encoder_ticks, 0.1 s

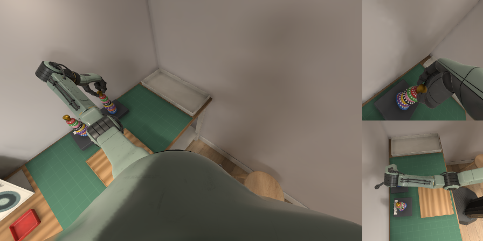R joints -41 58 54 -35 -98 63, 722 407 213, 0 0 -100, 85 -52 0, 19, tips 16 34 148, 32 71 149, 7 74 150, -13 52 67. Torso joints 615. Base. Camera 99 -8 780, 53 -7 -84, -13 -99 0
1584,2710,2666,1645,935,2759,19,16,34,148,32,71,149,7,74,150,-13,52,67,615,0,0,2048

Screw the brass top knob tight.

1582,2717,2653,1641,931,2777,4,33,62,139,29,58,144,8,60,143,-13,51,68,615,0,0,2048
